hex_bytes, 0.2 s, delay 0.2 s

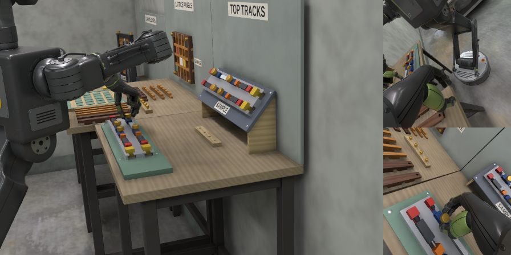R -265 452 1782, 0 100 -1, 77 0 64, 24, tips 15 27 124, 24 65 125, 6 66 125, -10 43 56, -22 42 51. L -556 451 1909, 0 100 0, -20 0 98, 30, tips 15 -24 124, 24 -69 125, 6 -70 125, -10 -40 66, -21 -39 60. Base. Camera 516, -2 28 96, 100 6 0

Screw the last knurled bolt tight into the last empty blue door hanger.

8087F480881280C398C0880083B8008007E58018007D88008007E387680C7DA85C800800800800800800AEB800800800800800800800800800800800800800800800800800800
